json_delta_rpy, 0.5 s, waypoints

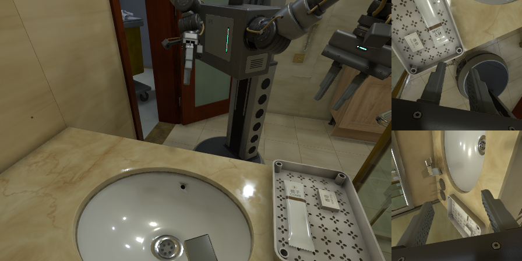R 414 253 237, 44 72 -54, -17 -53 -83, 66. L 270 627 276, 16 -15 -98, 18 -97 18, 30. Camera 705 837 467, -40 -72 -57, -88 48 0

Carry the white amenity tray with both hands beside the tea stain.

{"right": {"position": {"x": -3.8, "y": 33.9, "z": 3.1}, "rotation": {"roll": 17.6, "pitch": -3.2, "yaw": -3.3}}, "left": {"position": {"x": -44.4, "y": -34.2, "z": 10.5}, "rotation": {"roll": 10.0, "pitch": -7.2, "yaw": -48.9}}}
